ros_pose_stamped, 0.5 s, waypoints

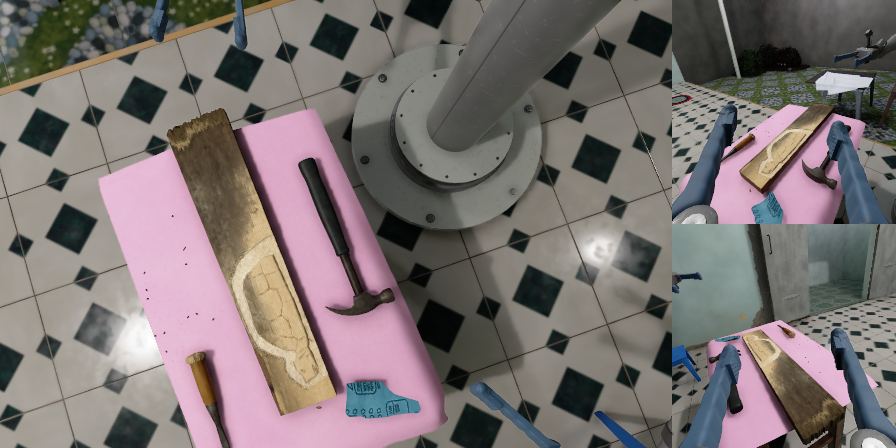R 368 -368 732, 81 58 -8, 58 -81 5, 108. L 566 267 783, 16 -98 -9, -96 -13 -26, 108. Camera 518 20 1453, -9 -7 -99, -64 77 0
right_pose: {position: {x: 0.3676, y: -0.3681, z: 0.7317}, orientation: {x: -0.694, y: -0.240, z: -0.651, w: 0.189}}
right_gripper: {position: 0.1083}
left_pose: {position: {x: 0.5660, y: 0.2670, z: 0.7831}, orientation: {x: 0.493, y: -0.549, z: 0.567, w: 0.366}}
left_gripper: {position: 0.1083}

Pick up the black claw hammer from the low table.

right_pose: {position: {x: 0.3920, y: -0.3349, z: 0.7517}, orientation: {x: -0.716, y: -0.337, z: -0.577, w: 0.202}}
right_gripper: {position: 0.0536}
left_pose: {position: {x: 0.5466, y: 0.2120, z: 0.7431}, orientation: {x: 0.528, y: -0.649, z: 0.469, w: 0.283}}
left_gripper: {position: 0.0372}
